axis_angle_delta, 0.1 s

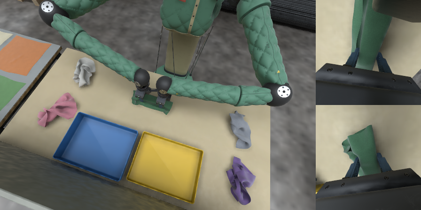R 616 -104 27, 0 0 -100, -100 2 0, 50. L 618 21 28, 0 0 -100, -100 2 0, 50. Base. Camera 988 84 847, -39 -9 -92, -31 95 4

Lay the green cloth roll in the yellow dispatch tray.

right position: 0.1 0.0 0.8; rotation: -0.34 -0.19 -0.92 0.4; gripper: 4.1
left position: 0.0 0.0 0.7; rotation: 0.84 0.33 -0.42 0.1; gripper: 4.0
base: 0.0 0.0 0.0
